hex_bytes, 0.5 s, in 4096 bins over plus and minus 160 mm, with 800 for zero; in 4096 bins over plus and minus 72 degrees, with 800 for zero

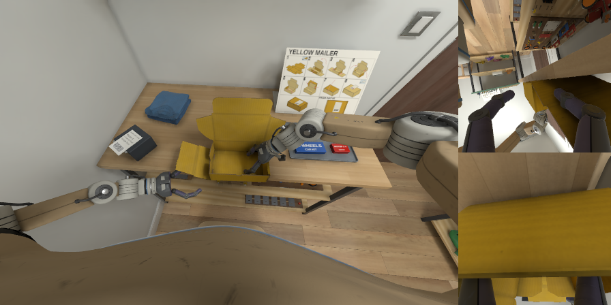R 82 582 322, -48 87 9, -20 -1 -98, 68, tips 0 -42 146, 0 42 146. L -131 580 237, 92 30 26, -22 -17 96, 67, tips 0 41 146, 0 -42 147. Base. Head 5 57. Camera 600, 0 84 54, 100 0 0

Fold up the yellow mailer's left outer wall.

8008008008008008006D780080080080080080074B9B38659128509B3735800813803800800800800800800800800
